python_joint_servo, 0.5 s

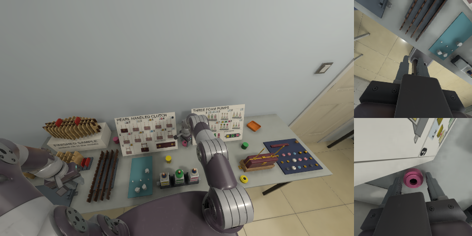R joints 4 81 8 56 0 35 59, 560 -220 25, 0 0 -100, -89 -45 0, 60. L joints 36 0 34 111 0 34 -18, 305 363 300, 0 0 -100, 31 -95 0, 22. Torso joints 815. Base. Camera 21 -19 912, 67 -17 -73, -24 -97 0
right.servo_j([0.064, 1.411, 0.141, 0.984, 0.006, 0.604, 1.036])
right.gripper.move(0.060)
left.servo_j([0.622, 0.004, 0.596, 1.946, 0.006, 0.599, -0.314])
left.gripper.move(0.022)
torso.move(0.815)
base.move(0.000, 0.000, 0.000)

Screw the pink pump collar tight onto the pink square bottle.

right.servo_j([0.063, 1.436, 0.141, 0.964, 0.002, 0.591, 1.040])
right.gripper.move(0.020)
